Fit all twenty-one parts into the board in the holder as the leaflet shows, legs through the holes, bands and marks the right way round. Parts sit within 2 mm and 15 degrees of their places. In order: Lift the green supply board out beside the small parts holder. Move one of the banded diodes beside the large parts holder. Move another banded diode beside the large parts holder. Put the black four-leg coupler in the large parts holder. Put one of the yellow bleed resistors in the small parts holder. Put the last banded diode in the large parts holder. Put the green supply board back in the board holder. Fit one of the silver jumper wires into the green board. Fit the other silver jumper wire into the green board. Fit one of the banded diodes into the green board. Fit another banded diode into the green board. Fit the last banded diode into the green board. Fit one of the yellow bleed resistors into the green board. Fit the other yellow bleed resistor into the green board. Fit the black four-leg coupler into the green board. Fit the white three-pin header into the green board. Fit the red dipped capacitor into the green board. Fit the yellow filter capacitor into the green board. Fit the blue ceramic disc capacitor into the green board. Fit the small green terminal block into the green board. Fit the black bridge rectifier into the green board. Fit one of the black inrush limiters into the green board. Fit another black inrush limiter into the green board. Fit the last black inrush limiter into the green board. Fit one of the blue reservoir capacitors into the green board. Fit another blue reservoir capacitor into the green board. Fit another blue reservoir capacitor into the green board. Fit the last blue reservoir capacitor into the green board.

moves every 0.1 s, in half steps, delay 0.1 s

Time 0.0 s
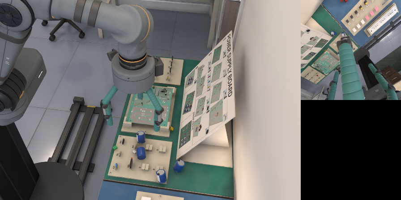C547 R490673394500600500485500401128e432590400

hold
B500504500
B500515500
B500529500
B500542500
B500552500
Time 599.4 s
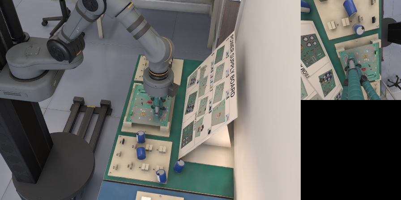C547 R507730446500600500406500465006e462623467

R500502500
R498502502
R498502502
R500504500
R500504500
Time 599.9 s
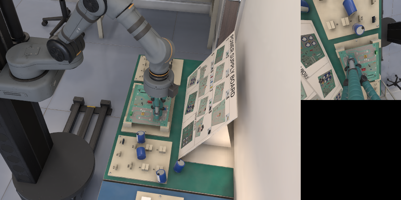C547 R507731447499600501406500465006e463624467

R500504500
hold
R500502500
hold
hold
hold
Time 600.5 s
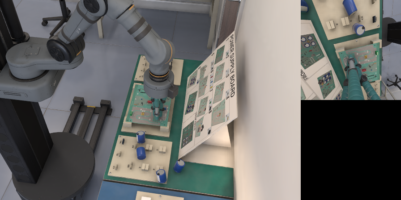C547 R507732447499600501406499465006e463624466

R500500500500500500510
R500500500500500500504
hold
hold
hold
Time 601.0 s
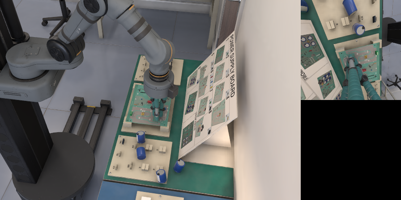C547 R507732447499600501406499465010e463624466

hold
R500498500
R500494500
R500492500
R500490500
R501484504
R504480514
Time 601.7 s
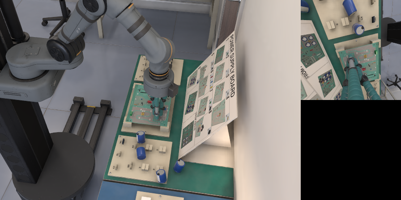C547 R507730447499600501406500465010e462624467

R509484533
R513492553500500500507
R518496572
R522498586
R523500596
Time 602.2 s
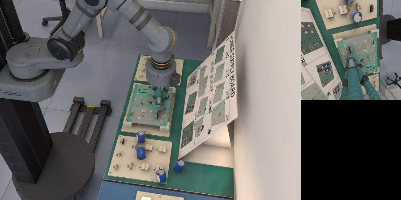C547 R509727458499600501406500465016e462622474

R526500599
R526500603
R526500601500498500500
R523500596
R522498588
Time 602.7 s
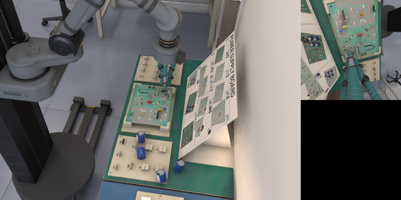C547 R515727486499600501407499464017e465623490

R519498580
R518500572
R517502562
R513506553
R509512537
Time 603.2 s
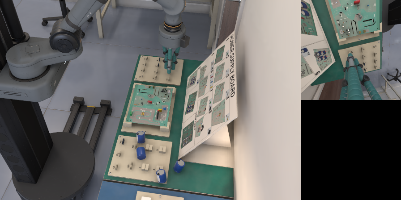C547 R520727507499600500407499464017e468627502

R505518524
R504518512
R503516504
hold
R500502498
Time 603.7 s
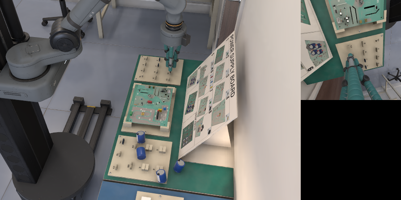C547 R521731513499600501407499464017e470629506

hold
hold
hold
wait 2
R498504502500500498500
R498510502
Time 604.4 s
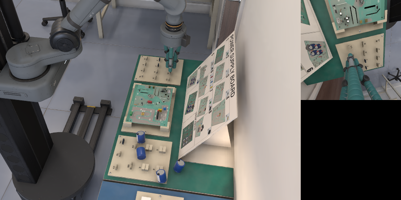C547 R521731513499600501407499464017e470629505

R498510502500500498500
R500508500
hold
hold
hold
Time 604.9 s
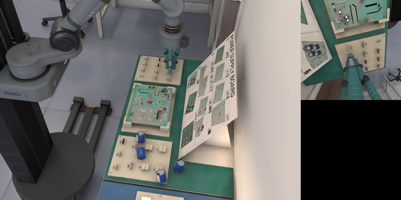C547 R521733513500600501407501464017e470629506

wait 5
R500500502504500501489
hold
hold
hold
hold
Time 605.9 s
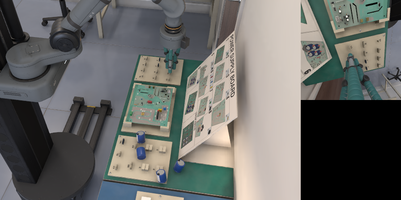C547 R521733513500600502407501464017e471629505

hold
hold
hold
hold
R500500500500500500497
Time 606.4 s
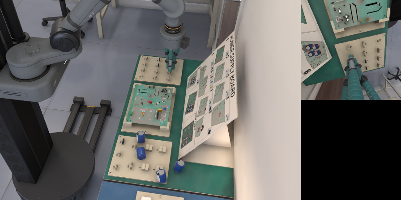C547 R521733514500600502407501464007e471629505

hold
hold
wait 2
R500498500
hold
R500496500
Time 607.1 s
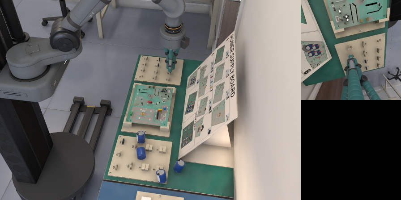C547 R521733514500600502407501464007e471629505

R500494500
R500492500
R500492500
R500486498
R499476496
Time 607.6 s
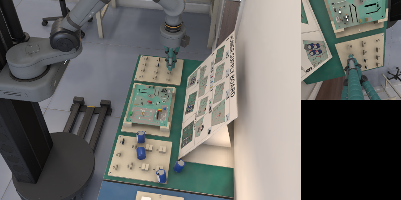C547 R521731514500600502407501464007e470629505

R496464488
R497458478
R492466455
R489480431
R486492413
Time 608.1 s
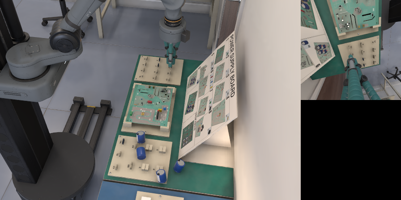C547 R520722508500600502407501464007e466625501

R485498405
R482500401
R482500399
R482500401
R485500405
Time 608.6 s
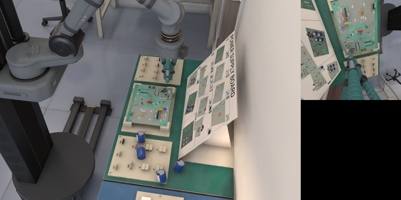C547 R517721482500600503407501464007e463622487

R484500413
R485500419
R488500427
R489502435
R491508447
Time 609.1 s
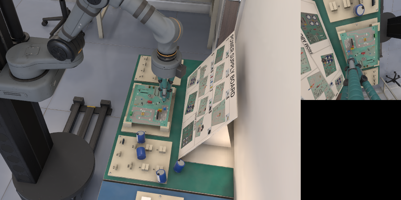C547 R513721458500600503407501464007e462622473

R492516459
R497524476
R499528492
R500522498
R500516500
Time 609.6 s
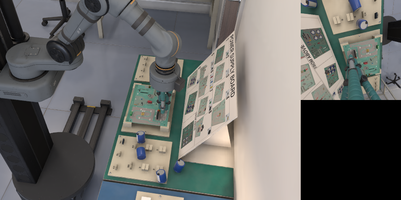C547 R512726449500600503407501464007e464624467

hold
hold
hold
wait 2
R500502502
R501504504
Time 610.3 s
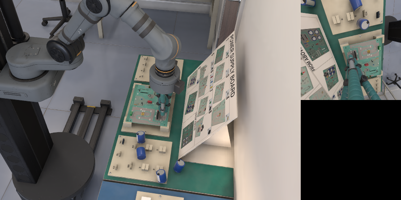C547 R512728449500600503407501464007e465625467

R500504502
R500504500
hold
hold
hold
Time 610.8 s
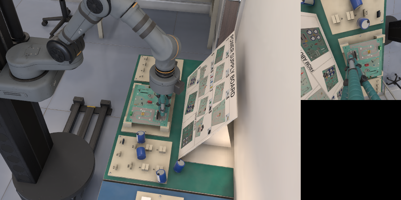C547 R512729449500600503407501464007e465625467

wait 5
R500502500498500498500
hold
R500502500
R500502500
R500502500
R500500500
hold
hold
hold
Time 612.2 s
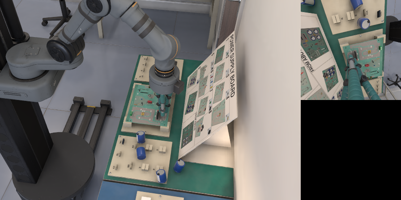C547 R512729449500600502407501464007e465625467

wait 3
R500500500500500502500
hold
R500502500
R500502500
R500502500
R500502500
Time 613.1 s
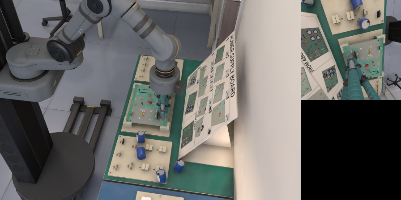C547 R512730449500600502407500464007e465625467

hold
hold
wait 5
R500500500500500500504
hold
hold
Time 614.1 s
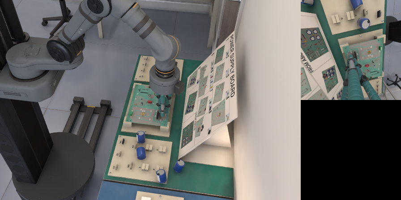C547 R512730449500600502407500464009e465625467

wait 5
R500498500
R500496500
R500492500
R500490500
R503488506
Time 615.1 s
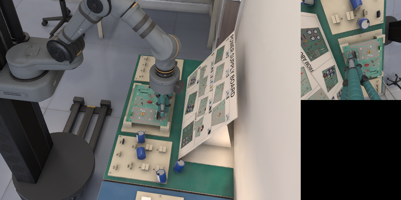C547 R512729449500600502407500464011e465625467

R504486516
R507490533
R509498549500500500507
R511500567
R513500581498500500500
